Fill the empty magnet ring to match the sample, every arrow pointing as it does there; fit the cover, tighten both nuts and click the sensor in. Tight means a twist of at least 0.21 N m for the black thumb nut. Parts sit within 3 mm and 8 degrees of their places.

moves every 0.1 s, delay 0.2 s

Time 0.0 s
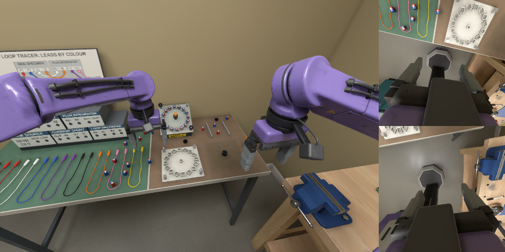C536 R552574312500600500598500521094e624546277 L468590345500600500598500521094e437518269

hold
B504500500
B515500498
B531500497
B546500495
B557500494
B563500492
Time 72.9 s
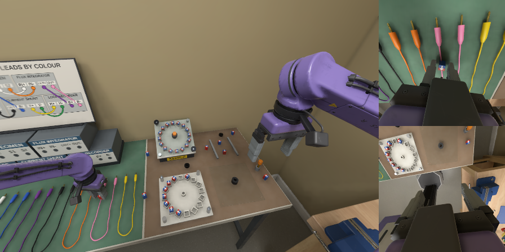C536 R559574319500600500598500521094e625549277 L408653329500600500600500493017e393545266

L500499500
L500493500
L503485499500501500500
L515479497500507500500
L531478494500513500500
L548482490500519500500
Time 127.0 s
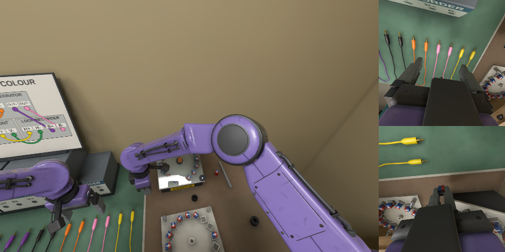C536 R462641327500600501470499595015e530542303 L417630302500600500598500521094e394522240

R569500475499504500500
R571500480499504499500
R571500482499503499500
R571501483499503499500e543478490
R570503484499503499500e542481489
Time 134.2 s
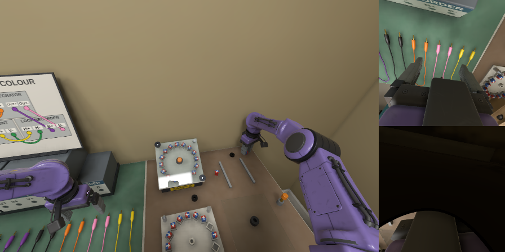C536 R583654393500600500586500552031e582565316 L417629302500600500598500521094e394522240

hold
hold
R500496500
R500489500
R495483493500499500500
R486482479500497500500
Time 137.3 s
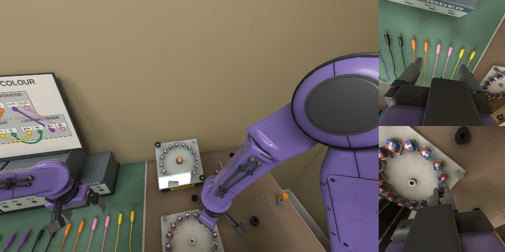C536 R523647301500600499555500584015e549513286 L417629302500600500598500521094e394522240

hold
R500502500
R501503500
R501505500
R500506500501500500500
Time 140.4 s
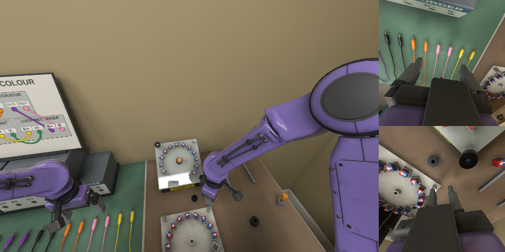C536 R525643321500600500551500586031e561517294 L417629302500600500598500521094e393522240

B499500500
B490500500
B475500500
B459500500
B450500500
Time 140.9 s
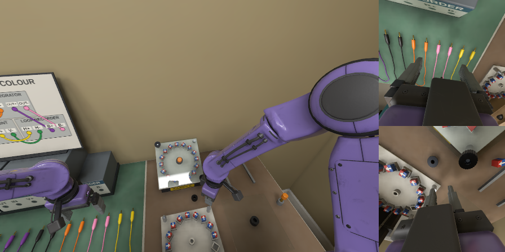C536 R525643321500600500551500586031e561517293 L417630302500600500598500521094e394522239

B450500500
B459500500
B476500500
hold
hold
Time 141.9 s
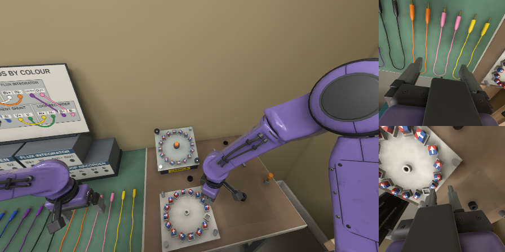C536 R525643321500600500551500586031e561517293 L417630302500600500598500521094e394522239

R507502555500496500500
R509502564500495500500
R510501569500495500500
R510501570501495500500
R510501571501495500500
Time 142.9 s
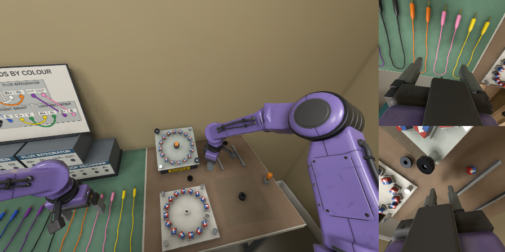C536 R531644364500600500541500591031e569537310 L417629302500600501598500521094e394522240

R503506529
R501503515
hold
hold
hold
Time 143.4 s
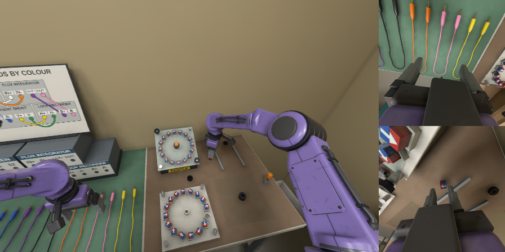C536 R533646382500600500537500593031e566551315 L417629302500600500598500521094e394522240

hold
R498509502
R497517503
R496522503
R498519502
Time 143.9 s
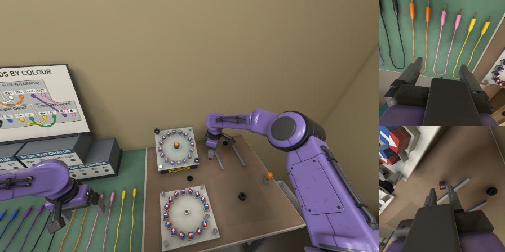C536 R533647382500600500537500593031e565551316 L417629302500600500598500521094e393522240

R499513501
R500506500500500500469
hold
hold
R500500500
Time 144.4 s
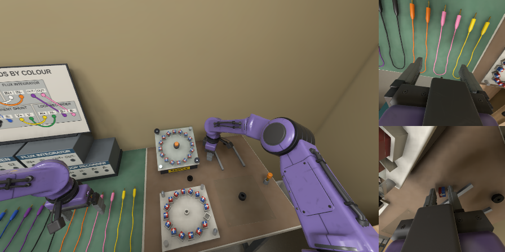C536 R532654383500600500537500593029e563557317 L417629302500600500598500521094e394522240

R500499500
R500493500e505497499
R500485498500499500500
R498479484500491500500
R495478467500482500500
R492481449500473500500
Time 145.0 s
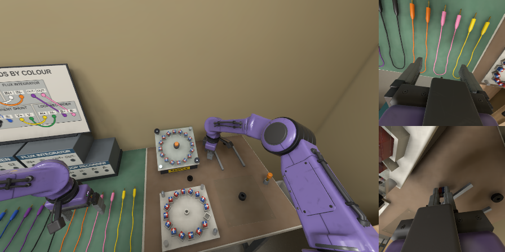C536 R532652383500600500537500593015e564556317 L417629302500600500598500521094e394522240

R490486437500468500500
R490492430499465500500
R489495428499464500500e520470482
R489497427499463500500e518475483
R488497427499462500500e515478484
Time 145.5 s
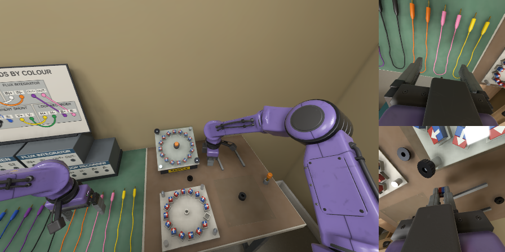C536 R529645364500600501503499600015e572540311 L417629302500600500598500521094e394522240

R489497427499461499500e511480485
R489497427499462499500e508482486
R489497427499463500500
R489498429499465500500
R490501435500467500500
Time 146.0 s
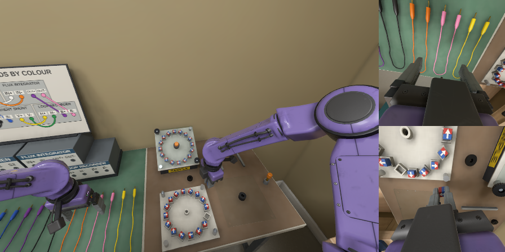C536 R525644335500600501452499588015e577531304 L417630302500600500598500521094e393522240

R492505445500470500500
R494511464500479500500
R497514481
R499512494499496500500
hold
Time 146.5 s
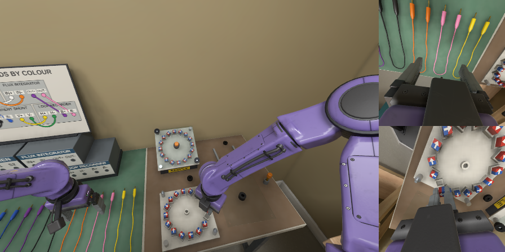C536 R521645310500600501418499558015e575526301 L417629302500600500598500521094e394522241

hold
hold
hold
R500500500
R500501500e502503502
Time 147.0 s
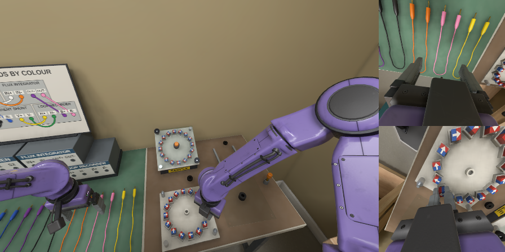C536 R521648308500600500416500555015e573527302 L417629302500600500598500521094e393522240

R500503500
R500505500
R500507500
R500508500
R500508500
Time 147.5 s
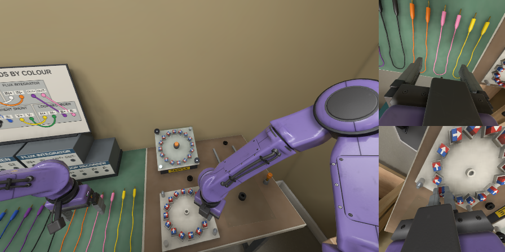C536 R521649308500600500416500555015e573528303 L417629302500600500598500521094e393522240

R500508500
hold
hold
hold
hold
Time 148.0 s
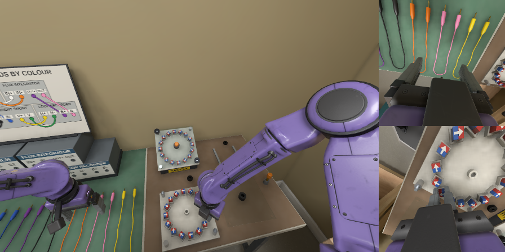C536 R521651309500600500416500555015e571529305 L417630302500600500598500521094e393522240

R500500500
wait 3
R500500500500500500510
R500500500500500500506
hold
R500492500
R500483500500501500500
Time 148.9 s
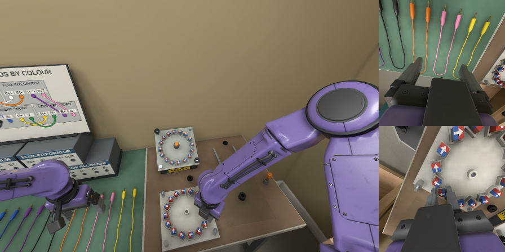C536 R521651309500600500416500555022e571529304 L417629302500600500598500521094e394522240

R504480502500508500500
R510484504500517500525
R519491508500526500500
R525495512500531500500
R530497516500534500500e517493489
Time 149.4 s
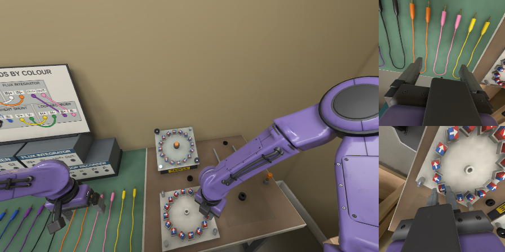C536 R522646309500600500420500561035e574526301 L417630302500600500598500521094e394522240

R532498517500536500500
R533499517500538500500
R533500516500538500500
R533501516500539500500
R533501516500539499500
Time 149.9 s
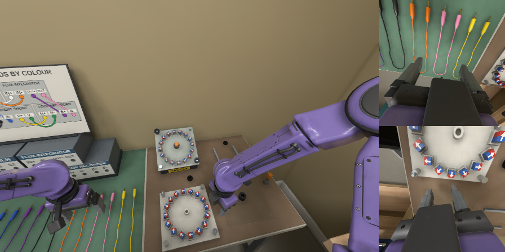C536 R533645315499600500457499590046e581523296 L417630302500600500598500521094e393522240

R533501517500540499500
R533501517500540499500e508497494
R533501517500539500500e509499494
R532501516500538500500
R530502515500537500500
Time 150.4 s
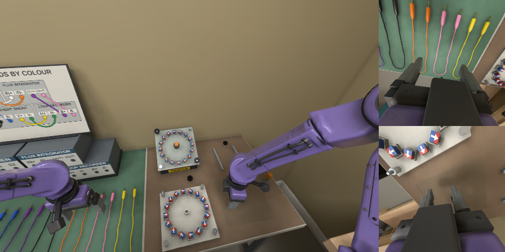C536 R547645322500600500512500599046e583520293 L417630302500600500598500521094e394522240

R527503514500535500500
R522504511500533500500
R517505508500531500500
R510504505500523500500
hold
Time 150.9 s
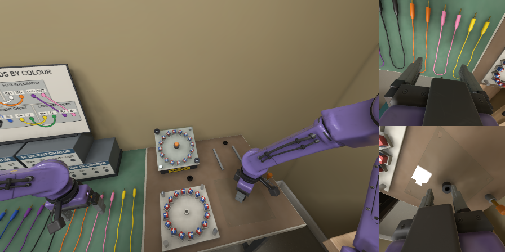C536 R559646328500600500560500580046e585520292 L417629302500600500598500521094e394522240

R502501501
hold
hold
hold
R500505500
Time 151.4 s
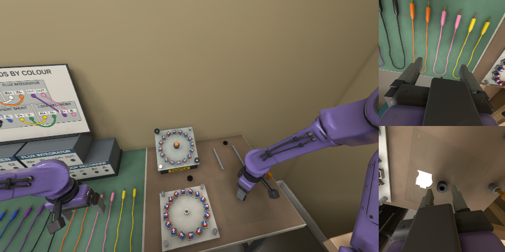C536 R561647329500600500575500566046e584520292 L417629302500600500598500521094e394522240

R500510500
R500514500
R500515500
R500516499
R500516499
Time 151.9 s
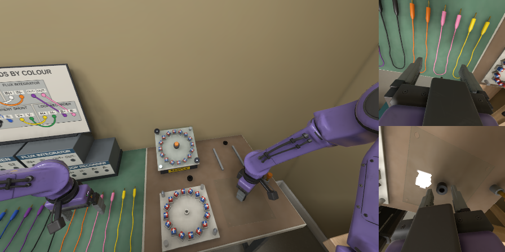C536 R561650329500600500575500566046e583521294 L417629302500600500598500521094e394522240

R500512499
hold
hold
hold
R500500500500500500460
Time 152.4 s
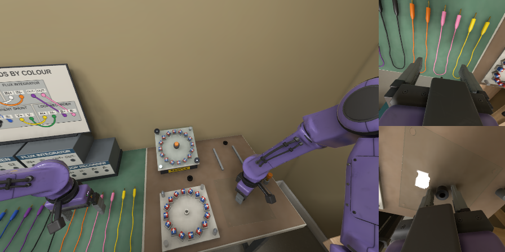C536 R561655329500600500575500566046e580524298 L417629302500600500598500521094e394522240

R500500500500500500460
R500500500500500500460
R500500500500500500490
R500498500500500500490
R500487500500500500490
R497475501
R484470504e504485485
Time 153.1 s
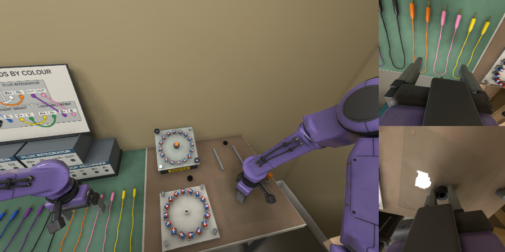C536 R561655329500600500575500566030e580524298 L417629302500600500598500521094e394522240

R467473506500499500500e491490493
R448481507e475495503
R436487505e463497507
R430490497500499500500e457497505
R429490487500498500500
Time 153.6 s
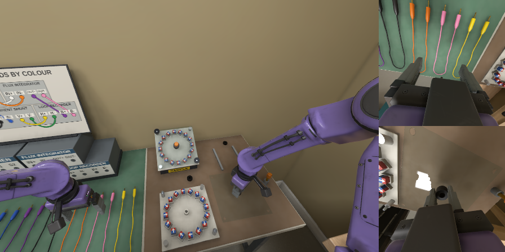C536 R555647331500600501575500567030e579520295 L417630302500600500598500521094e393522241

R430490477
R432489470
R433490467500499501500
R435491466500498501500
R441495469
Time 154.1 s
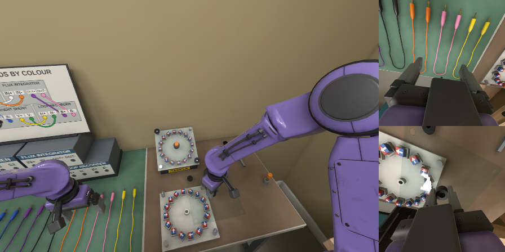C536 R525642326501600501573499568030e560517294 L417630302500600500598500521094e394522240

R450499474
R468504482
R483506491
R495505497
hold
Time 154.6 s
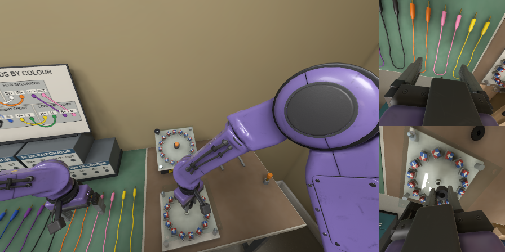C536 R502641314500600501572499569030e544517289 L417630302500600500598500521094e394522240

hold
hold
hold
R501500500
R501502500
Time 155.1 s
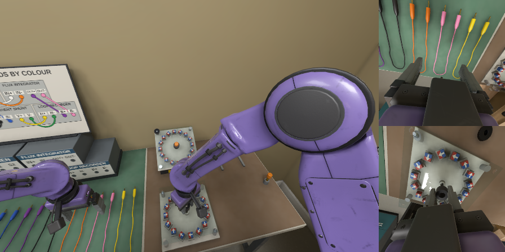C536 R501642313500600500572500569030e542517289 L417630302500600500598500521094e393522240

R501504500499499500500
R501505499
R500505500
R500505500
R500505500
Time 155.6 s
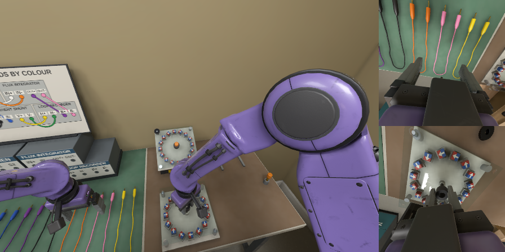C536 R501643313500600500572500570030e542518290 L417630302500600500598500521094e393522240

R500506500
R500506500
R500506500
R500504500
R500503500
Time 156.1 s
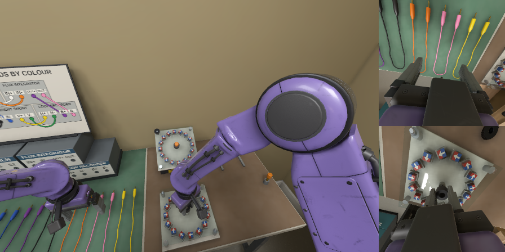C536 R501646313500600500572500570030e541520291 L417630302500600500598500521094e394522240

R500502500
hold
hold
hold
R501500499500500500510
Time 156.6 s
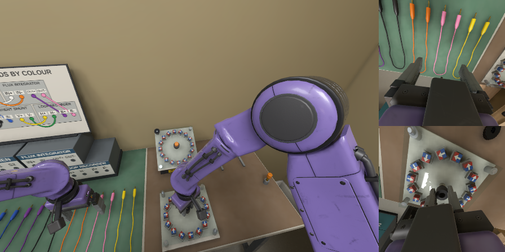C536 R501647313500600500572500570030e540521292 L417630302500600500598500521094e394522240

hold
hold
R500500500
R500494500
R500483500e513492497
R501477509500505500500
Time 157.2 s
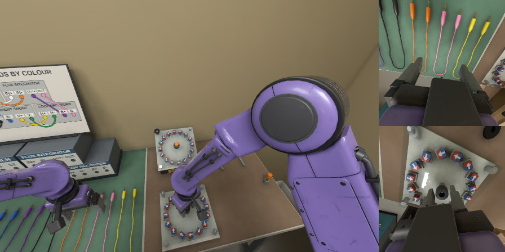C536 R501647313500600500572500570040e539520291 L417630302500600500598500521094e394522240

R503482526500512500500
R504492545500519500504
R505502561499523500500
R506508569499525500500
R507512572500525500500
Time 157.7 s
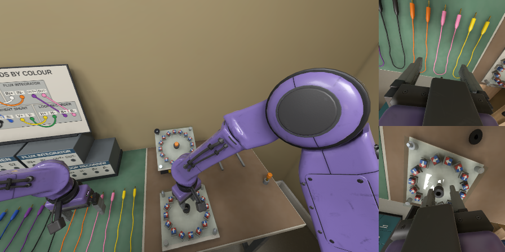C536 R502641319500600501578500562041e544519292 L417630302500600501598500521094e393522241

R507514565500525499500
R505515555501525499500
R503512538501521500500
R502508522
hold
